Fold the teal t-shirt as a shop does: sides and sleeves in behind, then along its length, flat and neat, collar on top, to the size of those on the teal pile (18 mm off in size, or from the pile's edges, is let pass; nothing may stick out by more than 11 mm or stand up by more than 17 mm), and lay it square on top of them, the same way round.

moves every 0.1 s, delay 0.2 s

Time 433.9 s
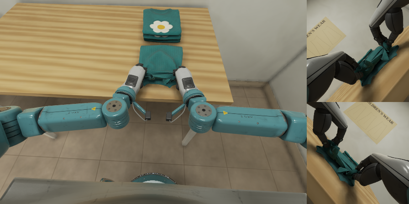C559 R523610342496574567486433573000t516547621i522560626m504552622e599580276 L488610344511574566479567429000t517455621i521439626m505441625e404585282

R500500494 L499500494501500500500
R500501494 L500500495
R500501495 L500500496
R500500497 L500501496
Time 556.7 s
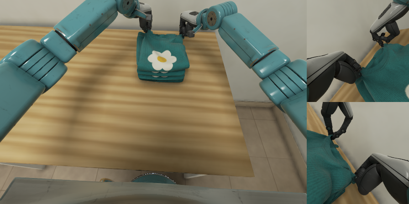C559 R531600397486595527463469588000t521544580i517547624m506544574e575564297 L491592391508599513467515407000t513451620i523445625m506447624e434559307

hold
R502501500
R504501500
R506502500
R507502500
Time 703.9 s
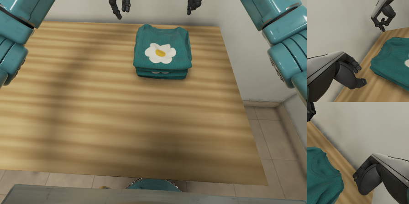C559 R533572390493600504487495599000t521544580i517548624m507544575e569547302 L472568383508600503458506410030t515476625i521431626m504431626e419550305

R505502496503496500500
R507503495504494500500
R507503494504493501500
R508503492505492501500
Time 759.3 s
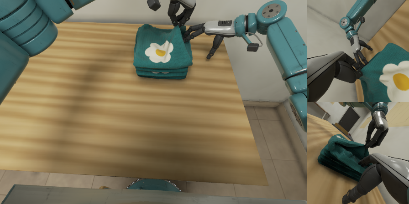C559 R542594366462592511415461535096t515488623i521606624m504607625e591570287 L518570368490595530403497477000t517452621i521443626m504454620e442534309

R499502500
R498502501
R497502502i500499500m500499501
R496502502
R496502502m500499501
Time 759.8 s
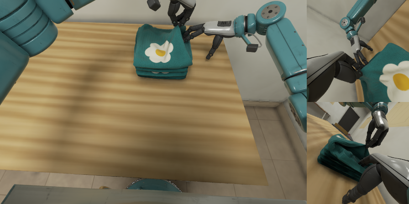C559 R541594367462592511415460535096t515488623i521606624m504607625e591571287 L518570368490595530403497477000t517452621i521443626m504454620e442534309

R496503502
R496503502
R496502502
R496502502
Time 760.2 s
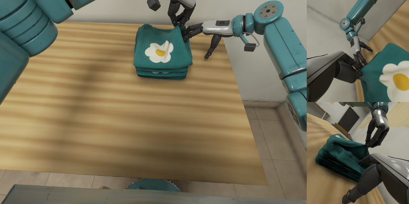C559 R540594367462592511415460535096t515488623i521605624m504606625e590570288 L518570368490595530403497477000t517452621i521443626m504454620e442534309

R496503502
R496502502i500498500
R496502502i500497501
R496502502i500496501
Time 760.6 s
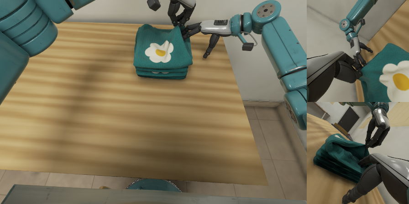C559 R539594368461592511415460535096t515488623i521605624m504606625e589570288 L518570368490595530403497477000t517452621i521443626m504454620e442534309

R497503502i500495501
R497503502i500495501
R496503502i500494501
R496503502i500494502
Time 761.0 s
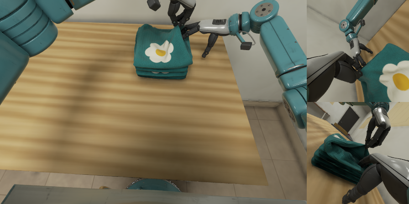C559 R538594369461592511415460535096t515488623i521602625m504606626e588570289 L518570368490595530403497477000t517452621i521443626m504454620e442534309

R496503502i499494502
R496504502i499493502m500501500
R496504503
hold
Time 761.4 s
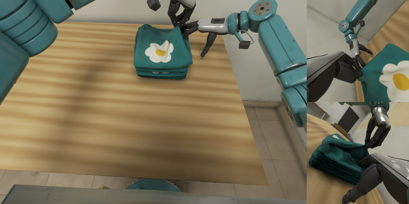C559 R536593370461591511415460535096t515488623i521597626m504606626e587569290 L518570368490595530403497477000t517452621i521443626m504454620e442534309

Rm500501499
hold
hold
hold
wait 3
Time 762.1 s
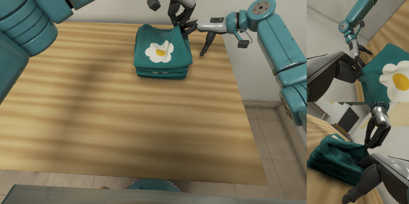C559 R536593370461591511415460535096t515488623i521595626m504606625e586569291 L518570368490595530403497477000t517452621i521443626m504454620e442534309

Ri499497500
hold
Ri499498500
hold
Ri499497501
hold
Ri499496501
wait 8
Ri498497500
hold
hold
Ri499497501
Ri499496501
hold
hold
hold
hold
hold
hold
Ri500496501
hold
hold
hold
Ri499497500
hold
hold
hold
hold
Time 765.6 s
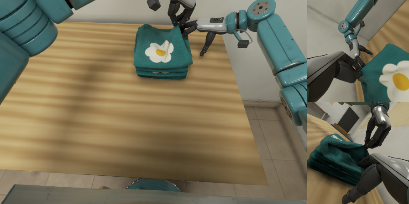C559 R536593370461591511415460535096t515488623i521595626m504606625e586569291 L518570368490595530403497477000t517452621i521443626m504454620e442534309

hold
hold
Ri499496501
hold
Ri499495501
hold
Ri500495501
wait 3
R500502501
R500499501i499496500
R501496500
R502494500i499498500
R504494499
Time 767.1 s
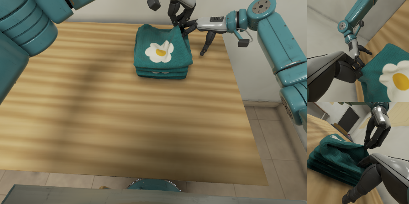C559 R535592370462592511415460535096t515488623i521593627m504606625e586568291 L518570368490595530403497477000t517452621i521443626m504454620e442534309

R505496497501499500500i501508499
R508497493502498501500i501512498
R510498490502498502500i501512497
R511498487502498502500i500507498
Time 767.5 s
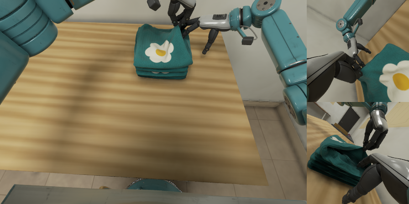C559 R537590369462592511415460534096t515488623i520596626m504607625e587568290 L518570368490595530403497477000t517452621i521443626m504454620e442534309

R511499485502498502500i500503499
R508499484502498502500
R505500484502499502500
R502501484
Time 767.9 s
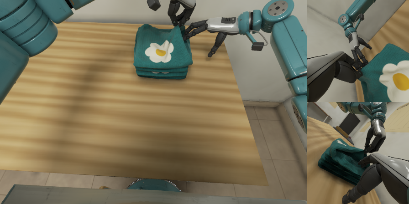C559 R542589363459590513415457530096t515488623i521606624m504607625e593571286 L518570368490595530403497477000t517452621i521443626m504454620e442534309

R500502484
R499502484
R499502485
R499503488
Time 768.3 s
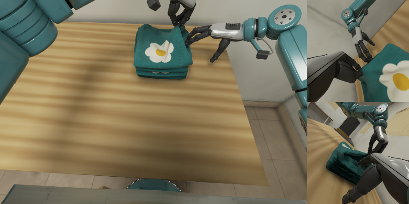C559 R543590357458590514415455529096t515488623i521606624m504607625e598575280 L518570368490595530403497477000t517452621i521443626m504455620e442534309

R499504492
R498506495
R498508497
R498508499
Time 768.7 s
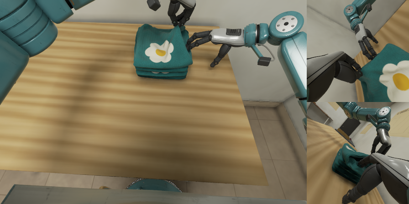C559 R542591352458590514415455529096t515488623i521606624m504607625e601578275 L518570368490595530403497477000t517452621i521443626m504455620e442534309

R498507499
R499505499
R500502500
hold
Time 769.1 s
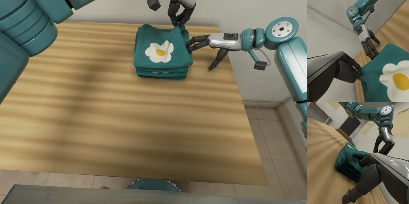C559 R541594351458590514415455529096t515488623i521606624m504607625e600579274 L518570368490595530403497477000t517452621i521443626m504455620e442534309

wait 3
Ri501500500
hold
hold
Ri500499500
hold
Ri500498500
Ri500497501
Ri500495501
Ri500494502
Ri500493502
Ri500493502
Ri500492502
hold
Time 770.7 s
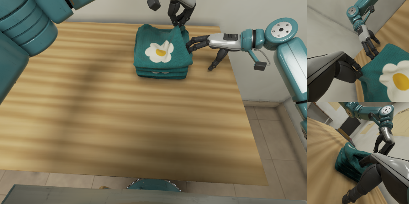C559 R541594351457589514415455529096t515488623i521601625m504607625e600579274 L518570368490595530403497477000t517452621i521443626m504455620e442534309

Ri499492502
Ri499492502
Ri499492501
Ri500492501
hold
Ri500493501
Ri500492502
hold
hold
hold
Ri500493501
hold
Ri500494501
hold
hold
Ri500494501
hold
hold
hold
hold
hold
hold
hold
hold
Ri500495501
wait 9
R501500500
R501497501
R500495502500499499500
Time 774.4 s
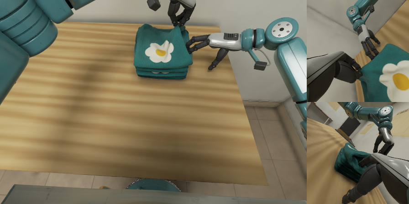C559 R541594351457589514416455529096t515488623i521598626m504607625e600579274 L518570368490595530403497477000t517452621i521443626m504455620e442534309

R500493502
R499491501i500504499
R499491502501500501500i500511498
R499494503i500512497
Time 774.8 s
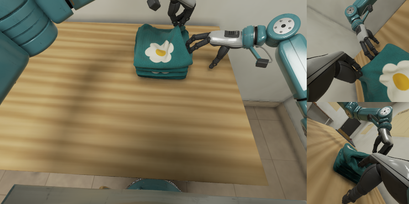C559 R541592352458589514415455528096t515488623i521593627m504607625e600578275 L518570368490595530403497477000t517452621i521443626m504455620e442534309

R497497503
R493498504i500503499
R489499505
R489499505
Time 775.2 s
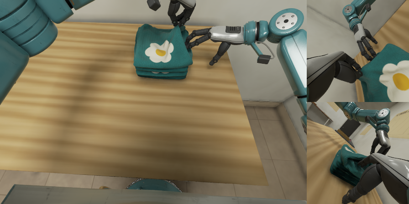C559 R541589353457589515415454528096t515488623i521602625m504607625e600577277 L518570368490595530403497477000t517452621i521443626m504455620e442534309

R490500504
R494503503
R496505502
R497507501
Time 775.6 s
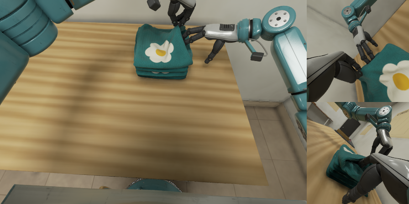C559 R536588355457589515415454528096t515488623i521606624m504607625e597577279 L518570368490595530403497477000t517452621i521443626m504455620e442534309

R498509500
R499508500
R500506500
R500504500
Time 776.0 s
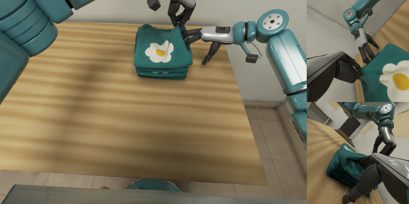C559 R535591355457589515415454528096t515488623i521606624m504607625e595578279 L518570368490595530403497477000t517452621i521443626m504455620e442534309

hold
hold
hold
hold
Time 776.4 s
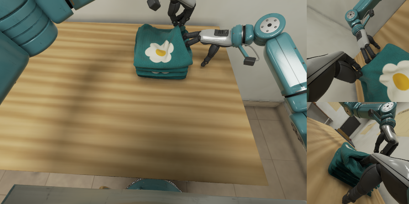C559 R535593355457589515416454528096t515488623i521606624m504607625e595579279 L518570368490595530403497477000t517452621i521443626m504455620e442534309

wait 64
R500502501
R500504501
R500503500
hold
Rm500499501
hold
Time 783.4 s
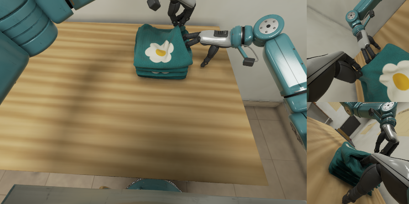C559 R535594356457589515416454528096t515488623i521606624m504607625e595579279 L518570368490595530403497477000t517452621i521443626m504455620e442534309

R500501500
hold
R499502500
R497502500
R497501500
R497501500
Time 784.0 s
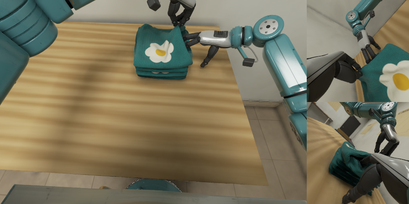C559 R535594356457589515416454528096t515488623i521606624m504607625e595579278 L518570368490595530403497477000t517452621i521443626m504455620e442534309

R497501501m500499500
R496501501
R496502501m500499500
R497501500
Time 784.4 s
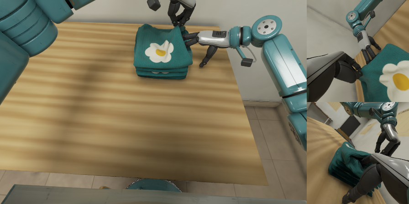C559 R533594356456589515416454528096t515488623i521606624m504606625e594580279 L518570368490595530403497477000t517452621i521443626m504455620e442534309

R497501500
R497502501
R496502501
R497501501
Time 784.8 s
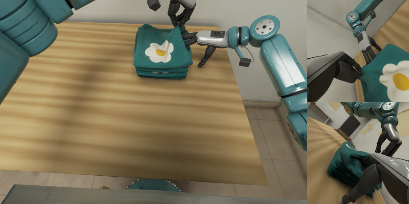C559 R532594356456589515416454528096t515488623i521606624m504606625e594580279 L518570368490595530403497477000t517452621i521443626m504455620e442534309

R497501501
R497502501
R497502501
R497501501
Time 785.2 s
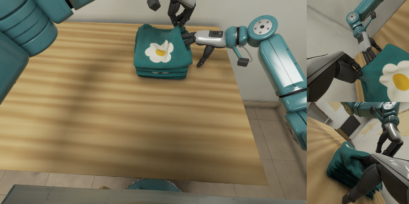C559 R531595356456589515416454528096t515488623i521606624m504606625e593580279 L518570368490595530403497477000t517452621i521443626m504455620e442534309

R496501501m501501501
R496501501
R496501501
R497501501
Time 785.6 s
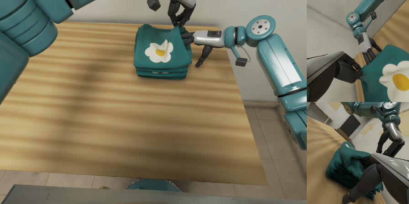C559 R530595356456589515416454528096t515488623i521606624m504606625e592580280 L518570368490595530403497477000t517452621i521443626m504455620e442534309

Rm500499500
R499501500
hold
Rm500498500
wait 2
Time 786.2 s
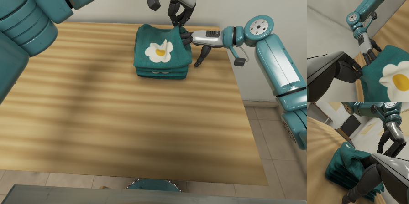C559 R529595356456589515416454528096t515488623i521606624m504607625e592580280 L518570368490595530403497477000t517452621i521443626m504455620e442534309

Rm500498501
hold
hold
hold
hold
hold
hold
hold
Rm500497500
hold
hold
Rm500497501
hold
hold
hold
hold
hold
hold
hold
hold
Rm500497501
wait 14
Rm501497501
hold
hold
hold
hold
hold
hold
Rm500497500
hold
hold
hold
hold
hold
Rm500497501
hold
R501499500
R502497500
R504494500
R505491501
R507489501m500499500
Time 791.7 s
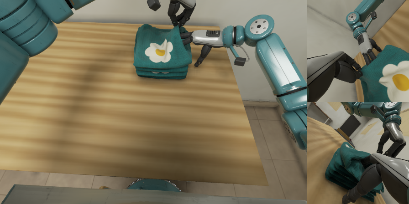C559 R529594356456589515416454528096t515488623i521606624m504606625e592580280 L518570368490595530403497477000t517452621i521443626m504455620e442534309

R510490500m500502499
R512490500
R514490501
R514490503499501500500m500501500
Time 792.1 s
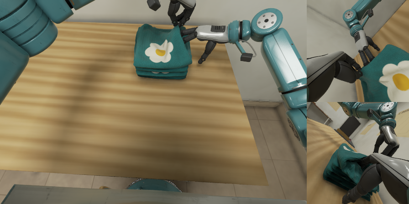C559 R531591356457589515415454528096t515488623i521606624m504604626e594578280 L518570368490595530403497477000t517452621i521443626m504455620e442534309

R514491504499501499500
R514492505498501496500
R513493507498501494500
R512494509498501493500
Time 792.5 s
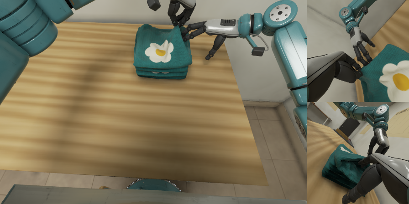C559 R538586357457589514416455529096t515488623i521606624m504606625e596575281 L518570368490595530403497477000t517452621i521443626m504455620e442534309

R512495511497501493500
R511495513497501493500
R511495514498501493500
R510497514498502494500
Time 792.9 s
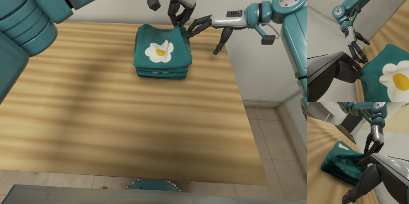C559 R544583361466593511412464532096t515488623i521606624m504606625e596569285 L518570368490595530403497477000t517452621i521443626m504455620e442534309

R508497514498502494500
R507498514498501495500
R507498514499501495500
R506500512499501496500
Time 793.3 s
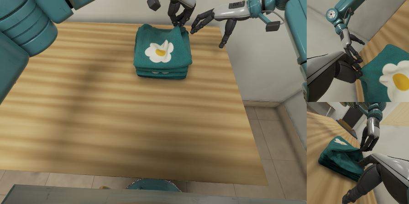C559 R549582367475597509410474535096t515488623i521606624m504606625e593561290 L518570368490595530403497477000t517452621i521443626m504455620e442534309

R504500510499500497500
R502500506500500498500
hold
hold
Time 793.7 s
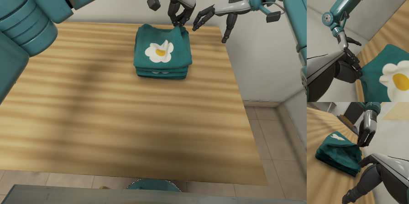C559 R551582372481598507409480536096t515488623i521606624m504606625e588555295 L518570368490595530403497477000t517452621i521443626m504455620e442534309

hold
hold
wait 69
R500500500499502501500t500508502i500498501m500497500
R500499500498503502500t500511502i500492501m500492500
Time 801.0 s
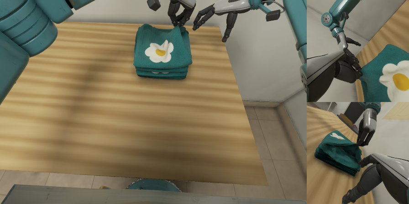C559 R551582373482598507409480536096t515488623i521606624m504606625e588555295 L518570368490595530403497477000t517452621i521443626m504455620e442534309

R501499499497504502500i500489501m500488500
R500499499497504503500t500506500i500488500m500488500
R500500499497505504500t500504500i500496500m500495500
R500500499497506504500t500503500i500497500m500496500
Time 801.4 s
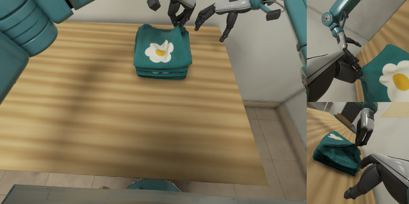C559 R552581372479598505411479541084t515498625i521596625m504597625e588555295 L518570368490595530403497477000t517452621i521443626m504455620e442534309

R500499498497506504500t500504500i500497500
R500499498496506504500t500512501i500491501m500495500
R499499498496507505500t500503500i500498500m500499500
R499500498495508505500t500498500i500502500
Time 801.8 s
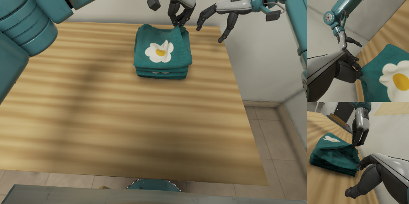C559 R551581371474597502416476549074t515502625i521591625m504591625e590557293 L518570368490595530403497477000t517452621i521443626m504455620e442534309

R499500498495508506500
R499499498495509506500m500501500
R498500498495509506500
R498500497495509506500
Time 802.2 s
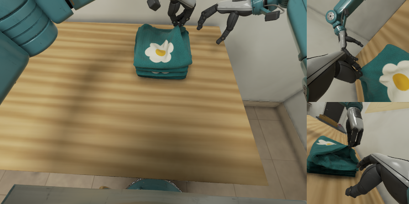C559 R550581371466594499425474560073t515503625i521591626m504591625e592560291 L518570368490595530403497477000t517452621i521443626m504455620e442534309

R498500497494510507500
R497500497494510507500
R496501497494510507500e508507492
R496500497494510507500
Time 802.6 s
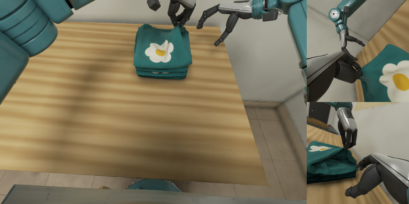C559 R549580369458591497435473571074t515502625i521591626m504591625e595564288 L518570368490595530403497477000t517452621i521443626m504455620e442534309

R496500497494510507500
R495501497494511507500
R495501497494511507500
R495501497494510507500
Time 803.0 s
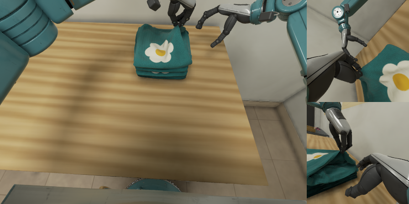C559 R547580368448585496452474584074t515502625i521591626m504591625e598568284 L518570368490595530403497477000t517452621i521443626m504455620e442534309

R495500497494510507500
R494500497494510507500
R494501496494510507500
R493501496494510507500
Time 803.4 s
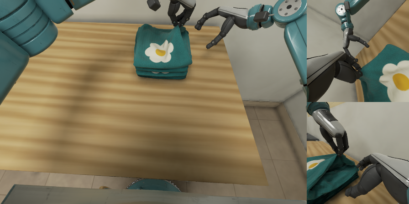C559 R544580367438579498468478592074t515502625i521591626m504591625e600571281 L518570368490595530403497477000t517452621i521443626m504455620e442534309

R493501497494510507500
R493501497495510507500
R493501497495509506500
R493501497495508506500
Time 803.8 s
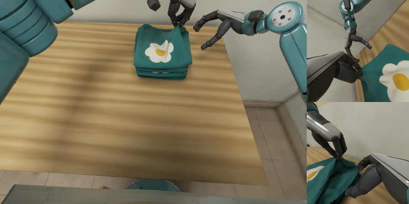C559 R541580366431573500483483597074t515502625i521591626m504591625e601575278 L518570368490595530403497477000t517452621i521443626m504455620e442534309

R492501498496507504500
R490501498497505503500
R485502499
R483503500
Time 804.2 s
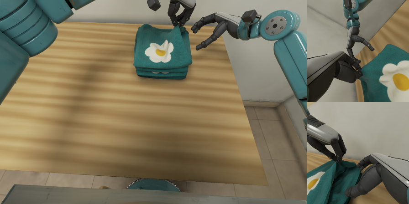C559 R538581365426567505497489599074t515502625i521591626m504591625e601577275 L518570368490595530403497477000t517452621i521443626m504455620e442534309

R484503500
R487503500
R491506500
R495508500
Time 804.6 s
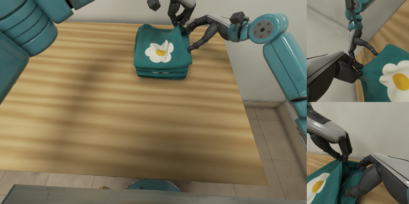C559 R531582364425566505498490600074t515502625i521591626m504591625e598579276 L518570368490595530403497477000t517452621i521443626m504455620e442534309

R497509500
R498508500
R499506500
hold
